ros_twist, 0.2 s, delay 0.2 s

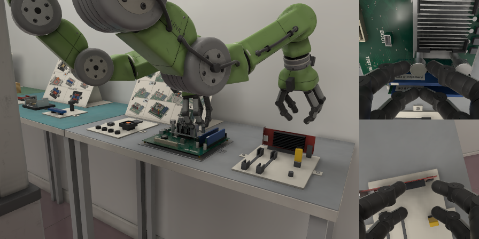R 569 -337 1020, 42 -7 -90, -17 -99 0, 30, tips 18 -23 147, 18 23 147, -18 23 147, -18 -23 147. L 513 -47 956, 0 -20 -98, 100 0 0, 19, tips 20 16 145, 18 -19 147, -18 -7 146, -18 8 146. Base. Camera -232 -488 1192, 79 56 -25, 58 -82 1

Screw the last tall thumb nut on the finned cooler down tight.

right_twist: {linear: {x: 0.000, y: 0.000, z: 0.000}, angular: {x: 0.00, y: 0.00, z: 0.00}}
right_gripper: {position: 0.030}
right_thumb: {thumb_x: 0.000, thumb_y: 0.000, thumb_z: 0.000}
right_index: {index_x: 0.000, index_y: 0.000, index_z: 0.000}
right_middle: {middle_x: 0.000, middle_y: 0.000, middle_z: 0.000}
right_ring: {ring_x: 0.000, ring_y: 0.000, ring_z: 0.000}
left_twist: {linear: {x: 0.004, y: 0.003, z: 0.003}, angular: {x: 0.01, y: -0.04, z: 0.43}}
left_gripper: {position: 0.025}
left_thumb: {thumb_x: -0.001, thumb_y: -0.015, thumb_z: -0.001}
left_index: {index_x: 0.000, index_y: 0.022, index_z: -0.003}
left_middle: {middle_x: 0.000, middle_y: 0.049, middle_z: 0.002}
left_ring: {ring_x: 0.000, ring_y: -0.045, ring_z: 0.002}
cmd_vel: {linear: {x: 0.000, y: 0.000}, angular: {z: 0.00}}
